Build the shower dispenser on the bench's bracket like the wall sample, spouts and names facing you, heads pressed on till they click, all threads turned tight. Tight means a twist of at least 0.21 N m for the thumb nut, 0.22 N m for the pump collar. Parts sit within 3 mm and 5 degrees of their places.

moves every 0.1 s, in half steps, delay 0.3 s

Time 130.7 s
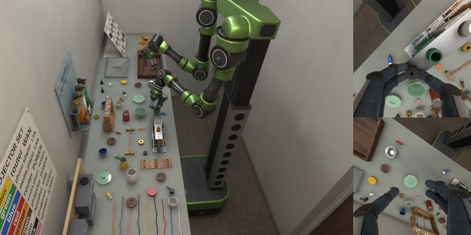C544 R467756636499600500567500425053t500464645i512535647m488535646e555739606 L484787564504600503422505438019t500519645i512484646m488484646e554737509

L503496499503648504500
L503496499503608504500
L504496497503564504500
hold
hold
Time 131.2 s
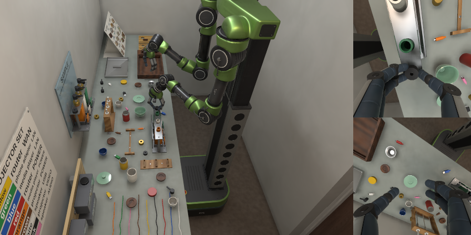C544 R467756636499600500567500425053t500464645i512535647m488535646e555739606 L484787565506600497406506534018t500519644i512484646m488485646e561739501

hold
hold
Lt500484494i500511496m500511496
L503496499502490501500t500495498i500504499m500504499
L502496496500452500500t500501500i500499500m500499500
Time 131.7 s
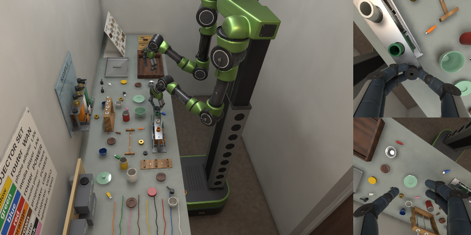C544 R467756636499600500567500425053t500464645i512535647m488535646e555739606 L484787565504600497414505551018t500519644i512484646m488484646e562739500

L502498496500408500500t500502500i500498500m500498500
L502498496500374500500t500502500i500497500m500497500
L501498498499356502500t500502500i500496500m500497500
L501498498499348502500
L500496500500344504500
L500496500498344504500
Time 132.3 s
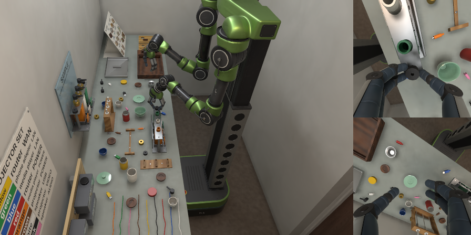C544 R467756636499600500567500425053t500464645i512535647m488535646e555739606 L484787564506600499400506507025t500523645i512481646m488482646e559738503

L501498498498352504500t500501500i500503500m500504500
L501498498497392501500t500501501i500504501
L501498498497446501500
L501498498498520499500t500497499i500501499m500502499
L503500499500582500500t500486495i500508496m500510496
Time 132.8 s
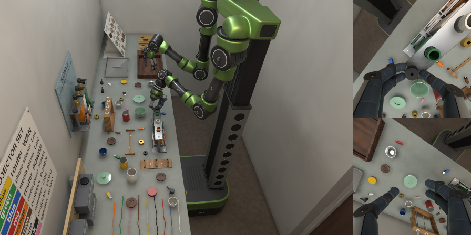C544 R467756636499600500567500425053t500464645i512535647m488535646e555739606 L484787564502600504443505418027t500524645i512480646m488481647e550736513

L503500499501624498500t500476490i500516493m500518493
L504498497500644500500t500471485i500523489m500523489
L504498497500654500500i500522490
L504498497499656502500t500472486i500523490m500522490
L504496497501658503500
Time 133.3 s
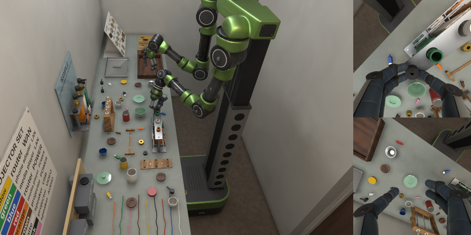C544 R467756636499600500567500425053t500464645i512535647m488535646e555739606 L484787565505600503416505446018t500520643i512484645m488486645e554737509

L504496497503648504500t500479491i500517493m500517493
L502496496503608504500t500492497i500506498m500506498
L502496496503554504500t500501500i500499500m500499500
L500496496503480504500t500502500i500498500m500498500
L499496497502420501500i500497500m500497500
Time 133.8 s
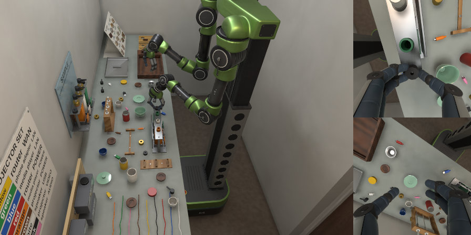C544 R467756636499600500567500425053t500464645i512535647m488535646e555739606 L484787565506600497406506534017t500520643i512484645m488486645e561739501

L499498497502378501500
L499498497499356502500i500499500
L499498497498348504500
L500496500498344504500
L501496498498344504500m500501499
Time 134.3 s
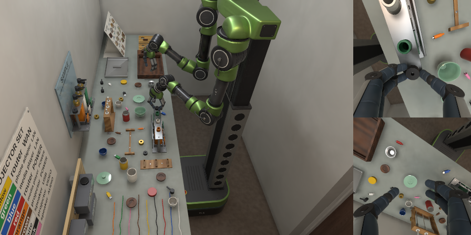C544 R467756636499600500567500425053t500464645i512535647m488535646e555739606 L484787564506600499400506507024t500523644i512481646m488483646e559738503

L501496498498352504500t500500502i500502501m500499501
L501498498497392501500t500504502i500503501
L501498498497446501500t500498501i500502500m500503500
L503500499498520499500t500483494i500512495m500514495
L503500499500582500500t500471487i500521491m500523491
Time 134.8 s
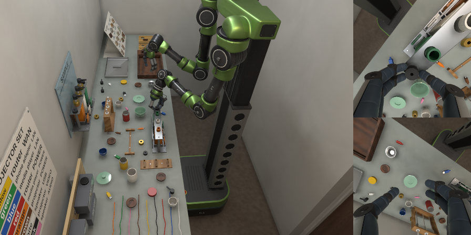C544 R467756636499600500567500425053t500464645i512535647m488535646e555739606 L484787564502600504443505418024t500523645i512482646m488481646e550736513

L503498499501624498500t500472485i500523489m500524489
L503498499500644500500t500475488i500521491m500521491
L503498499500652500500t500474487i500522490m500522490
L505498498501656503500
L505498498501658503500t500475488i500521491m500521491
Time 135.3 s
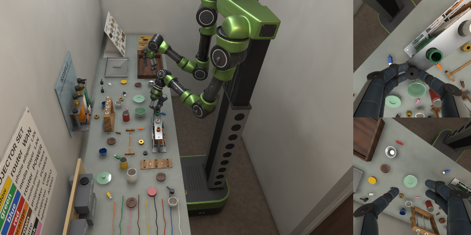C544 R467756636499600500567500425053t500464645i512535647m488535646e555739606 L484787564504600503422505438017t500519643i512485645m488485646e554737509

L504496497503650504500t500481492i500516494m500516494
L501496498503608504500t500493497i500505498m500505498
L501496498503554504500t500500499i500499500m500499500
L501496498501480503500t500501500i500497500m500498500
L501496498502420501500t500502500i500497500m500497500
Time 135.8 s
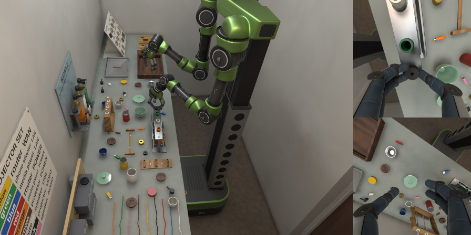C544 R467756636499600500567500425053t500464645i512535647m488535646e555739606 L484787565506600497406506535018t500520644i512485646m488485646e561739501

L501498498502378501500
L499498497501356503500
L499498497498348504500
L498496499498344504500
L501496498498344504500t500499500
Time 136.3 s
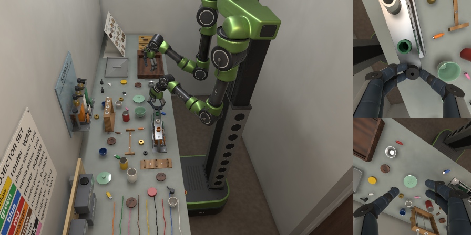C544 R467756636499600500567500425053t500464645i512535647m488535646e555739606 L484787564506600499400506507025t500523644i512481646m488481646e559738503

L501498498499352502500t500500502i500502501m500503501
L501498498497392501500t500502502i500499501m500499501
L501498498497446501500t500494499i500506499m500506498
L503498499498520499500t500482493i500515495m500515494
L503500499500582500500t500472486i500523490m500524490
